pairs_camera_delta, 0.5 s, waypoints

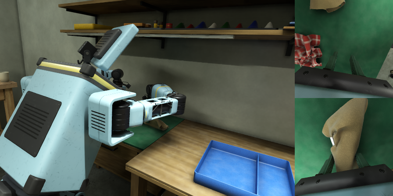R 25 147 1271, -5 96 27, 62 -18 76, 58. L -205 40 1333, -1 97 23, -60 18 -78, 39. Base. Camera 513, 5 -96 -27

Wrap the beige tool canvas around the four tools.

R: position x=+0 y=+10 z=+5 rotation rx=+0.1 ry=+0.0 rz=+0.0 grip=-9 | L: position x=+0 y=+0 z=+0 | base forward=+0 left=+0 turn_left=+0.0
